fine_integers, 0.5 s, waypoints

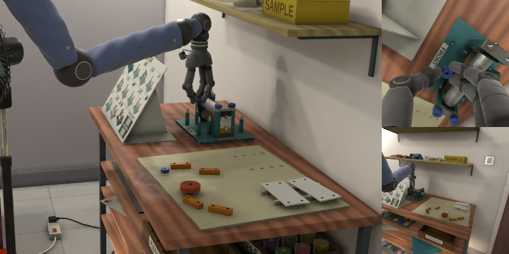R 859 -472 894, -1 0 -100, 99 -17 -1, 14, tips 0 -19 176, 15 17 178, -15 19 178. Base. Camera -1008 -1557 1464, 82 49 -30, 52 -85 4
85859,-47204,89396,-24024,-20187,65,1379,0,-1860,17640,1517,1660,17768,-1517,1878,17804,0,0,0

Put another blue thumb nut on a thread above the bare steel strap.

92520,-45265,90888,-21778,-22602,76,0,0,-879,17282,1517,1140,17601,-1517,1063,17518,0,3,1
